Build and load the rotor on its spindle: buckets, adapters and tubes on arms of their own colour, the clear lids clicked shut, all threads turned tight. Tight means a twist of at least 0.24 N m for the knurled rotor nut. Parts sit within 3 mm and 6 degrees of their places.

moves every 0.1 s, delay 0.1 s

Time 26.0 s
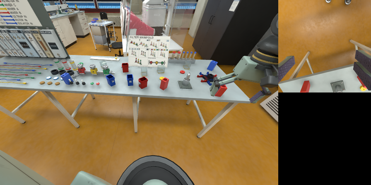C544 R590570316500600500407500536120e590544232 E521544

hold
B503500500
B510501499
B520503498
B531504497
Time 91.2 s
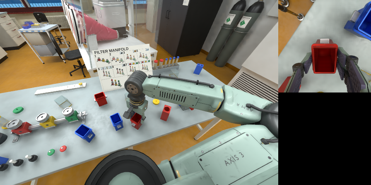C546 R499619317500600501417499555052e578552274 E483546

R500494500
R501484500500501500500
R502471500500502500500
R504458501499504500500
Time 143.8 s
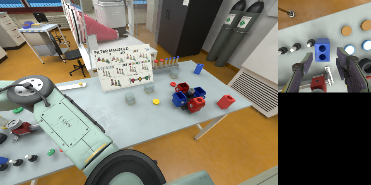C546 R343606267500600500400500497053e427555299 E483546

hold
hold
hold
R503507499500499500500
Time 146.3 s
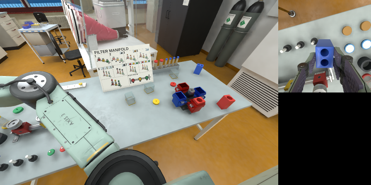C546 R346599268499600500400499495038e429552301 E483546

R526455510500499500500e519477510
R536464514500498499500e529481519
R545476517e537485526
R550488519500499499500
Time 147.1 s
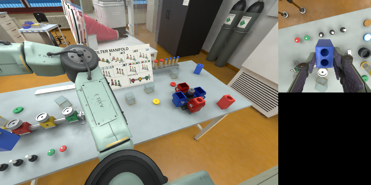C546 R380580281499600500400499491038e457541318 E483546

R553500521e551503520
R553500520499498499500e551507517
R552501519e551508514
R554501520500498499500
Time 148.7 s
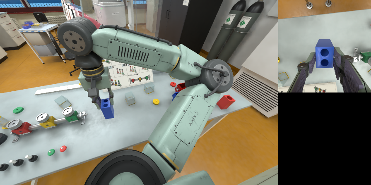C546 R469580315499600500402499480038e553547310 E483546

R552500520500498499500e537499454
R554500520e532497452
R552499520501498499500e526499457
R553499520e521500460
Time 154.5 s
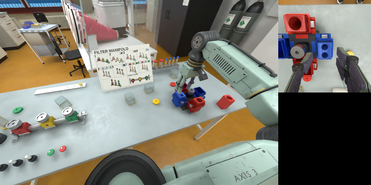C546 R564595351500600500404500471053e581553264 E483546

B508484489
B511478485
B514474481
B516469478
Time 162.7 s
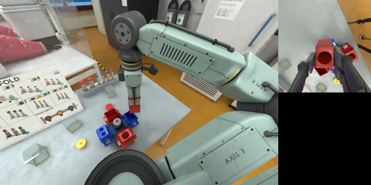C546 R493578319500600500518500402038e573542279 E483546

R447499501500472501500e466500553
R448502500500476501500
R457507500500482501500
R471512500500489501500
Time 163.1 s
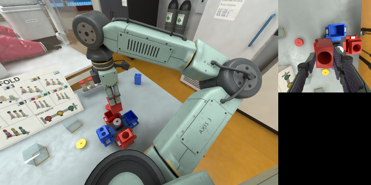C546 R471578319500600500554500416038e559541301 E483546

R485512500500495501500
R495507500
hold
hold
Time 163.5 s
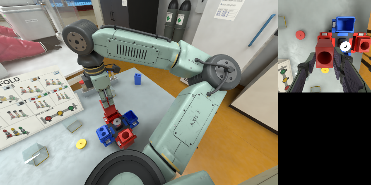C546 R465582319499600500560500420038e553543307 E483546

R501505501
R501511502
R501512501e502503499
R501510500
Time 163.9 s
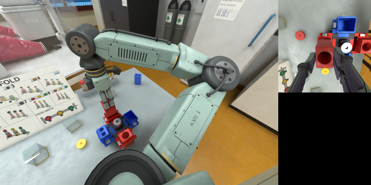C546 R465585319499600499560500420038e553544308 E483546

R500505500
hold
hold
hold
R500509500
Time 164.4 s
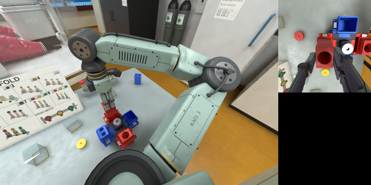C546 R465587319499600500560500420038e554544308 E483546

R500519500
R500525499
R500526500e501509502
R500526499e501507501
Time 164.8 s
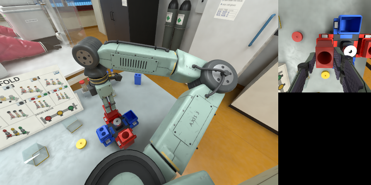C546 R465593319499600500560500420038e554548309 E483546

R500524500
R500518500501500500500
R500512500
R500506499
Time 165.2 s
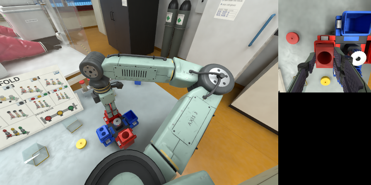C546 R465603319499600500560500420038e555551309 E483546

hold
hold
R500501500499500500515
hold
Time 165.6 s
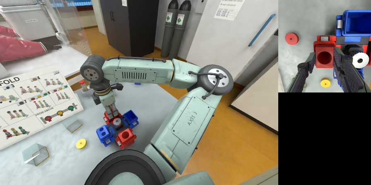C546 R465605319500600500560501420038e555552310 E483546

hold
hold
R500498501
R500487502
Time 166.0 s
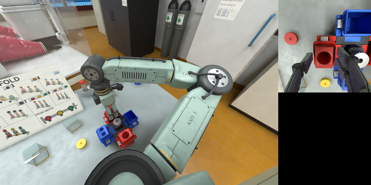C546 R465605319500600500560500420053e555552310 E483546

R502477505
R508477521500504500500e502491494
R515483539500508500500e504495494
R519492550500510500500e503500497
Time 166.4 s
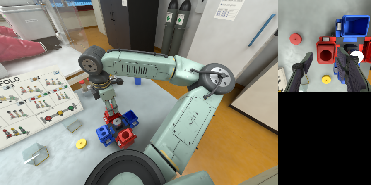C546 R466599321499600500560500420053e555550309 E483546

R519499551500511500500e501503500
R519503551501513499500e499503502
R518504552501515499500e497502504
R519504553501516500500e494503507
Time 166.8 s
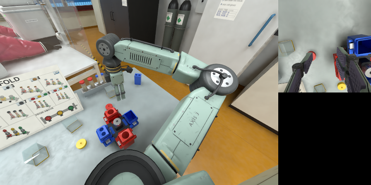C546 R475596344500600499544499410053e556550308 E483546

R519505553501516500500e493503508
R519505552501517500500e490502510
R519505552501517500500e487502512
R519505552501516499500e485503513
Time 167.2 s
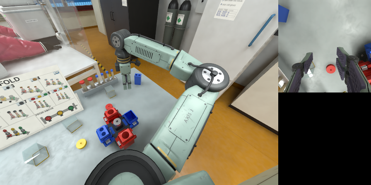C546 R483598366499600499522499402053e553552312 E483546

R519505553501516499500e481504516
R518505552501515500500e479504517
R519505553501514500500e476505518
R519507553502512499500e472507520
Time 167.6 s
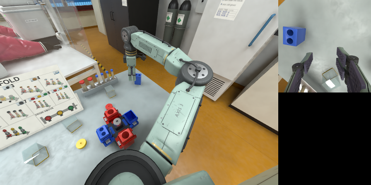C546 R491599388499600499499499400053e545553318 E483546

R516511548502510499500e470509520
R512515536501506499500
R508516523501503499500
R503510511
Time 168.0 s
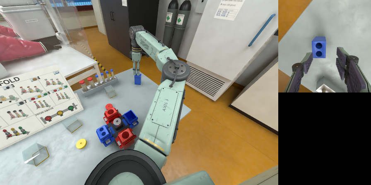C546 R498603407500600499485499401053e533557326 E483546

R500504504
hold
R500501500501501500500
hold
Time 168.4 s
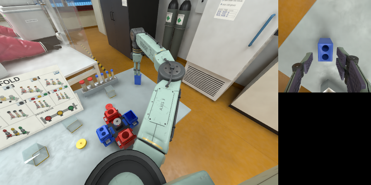C546 R498606410500600500484500401053e531558327 E483546

hold
R499507499
R500515498
R500518499
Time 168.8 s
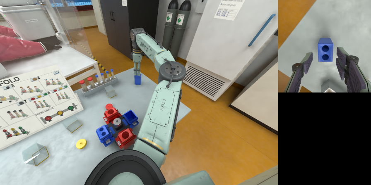C546 R498607410500600500483500401053e532559327 E483546

R500513500
R499507499
R500503500
hold
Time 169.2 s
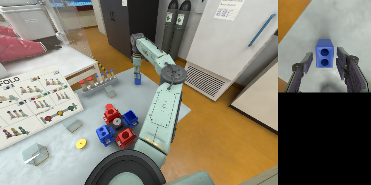C546 R498613410500600500483500401053e534562327 E483546

hold
R500500500500500500460
R500499500500500500460
R500499500500500500460
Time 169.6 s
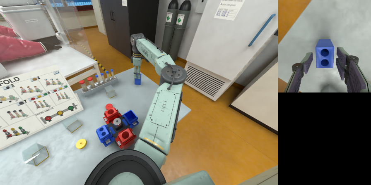C546 R498613410500600500483500401053e534562327 E483546

R500500500500500500460
R500500500500500500461
hold
hold
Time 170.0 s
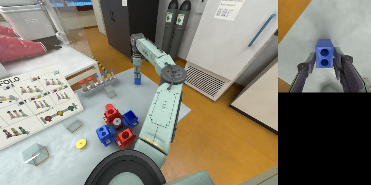C546 R498613410500600500483500401038e534562327 E483546

hold
R500499500
R500490500
R500478499500501500500e496486499
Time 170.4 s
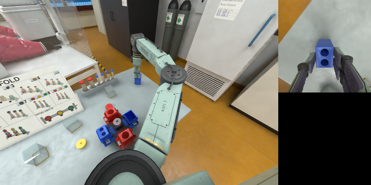C546 R498613410500600500483500401038e534562327 E483546

R500463496500503500500e495478497
R499452492500506500500e495475496
R498447485500508500500e500474493
R498449477500510500500e508474487
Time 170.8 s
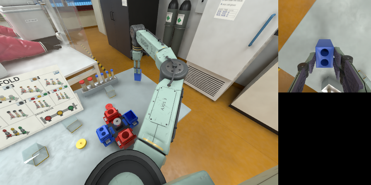C546 R498599408500600500479500402038e532554326 E483546

R497459465500511500500e520476481
R496471455499511500500e528480476
R496482447499512500500e534484471
R496492443499513501500e535488469
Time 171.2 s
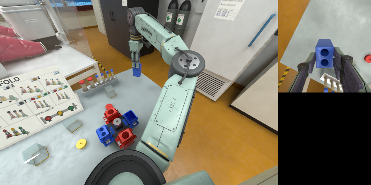C546 R497581395501600501464501407038e540544318 E483546

R495498442499514501500e533491468
R495499443498514501500e528491469
R495500443498513501500e524490469
R494500441499513501500e523492469
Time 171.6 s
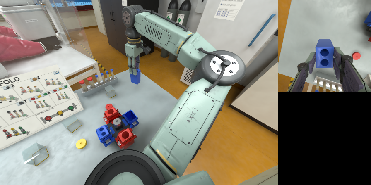C546 R495579371500600501447501415038e554539305 E483546

R495500443499513500500e522505477
R495500442499513500500
R495500443498512501500
R494500442498511501500e517509481
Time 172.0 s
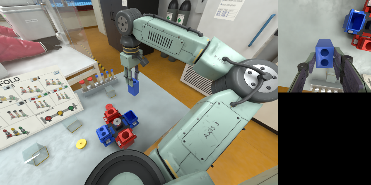C546 R493579347500600502432502427038e563539293 E483546

R495502444499509500500e515510483
R496505447499508500500e513504480
R496509458498506501500e510501482
R497511471498503501500
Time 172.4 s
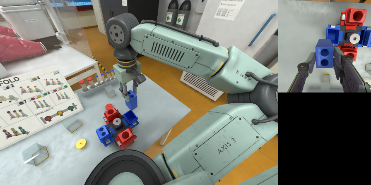C546 R491580323501600502422502437038e570540283 E483546

R498509487
R499503496
R500500500500500500500
hold
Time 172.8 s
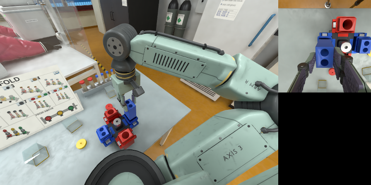C546 R490583315500600500420500440038e572541281 E483546

R500500500
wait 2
R500503500
R500506500
R500508500
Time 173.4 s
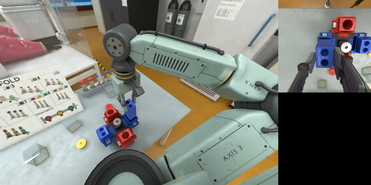C546 R490584315500600500420500440038e572542281 E483546

R500508500
hold
hold
hold
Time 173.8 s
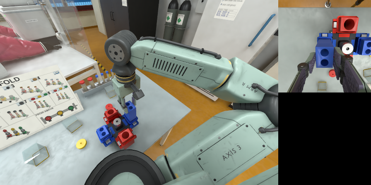C546 R490587315500600500420500440038e572543281 E483546

R500509500
R500519500
R500525500e503508500
R500526500e503507499
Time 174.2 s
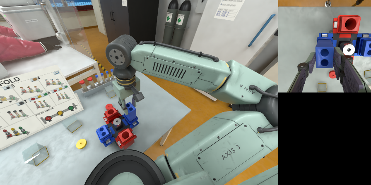C546 R490591315500600500420500440038e573545281 E483546

R500526499
R500524499
R500518500
R500511500
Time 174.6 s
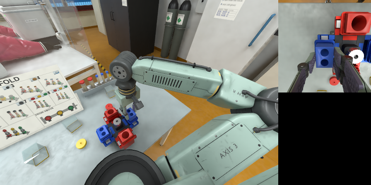C546 R490602315500600500420500440038e574548282 E483546

R500505500
hold
hold
R500501500500500500515
hold
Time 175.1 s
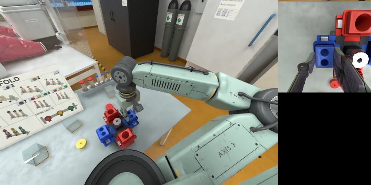C546 R490605315500600500420500440038e574550282 E483546

hold
hold
hold
hold
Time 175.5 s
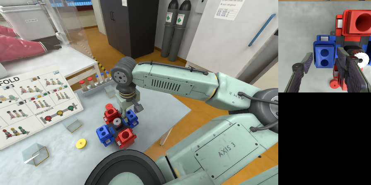C546 R490605315500600500420500440053e574550282 E483546

R500493501500500500495
R499481501
R490471507501496500500e490485509
R476468518500491500500e478480527
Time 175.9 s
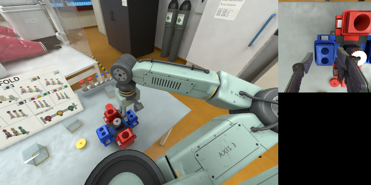C546 R490603315500600500420500440052e574549282 E483546

R464471526500486500500e468482541
R459477530500483500500e463487545
R457480532500480500500e459490545
R456482532500478500500e458494542
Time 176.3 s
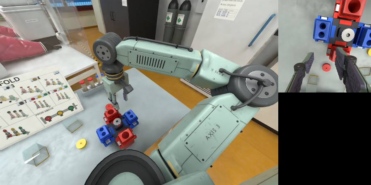C546 R479590323500600501430500428048e562542297 E483546

R455483533500476500500e455497540
R456483533501475500500e455499535
R456483533501474500500e453500532
R457484532501474501500e453500527
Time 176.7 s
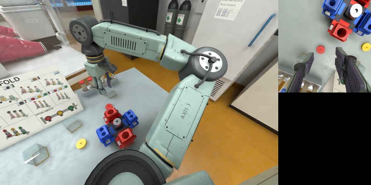C546 R458581339500600499462500408048e543540314 E483546

R455483533501473501500e450501525
R456483533501474500500e448501521
R457484532501475500500e447500516
R456484533501475501500e444499512
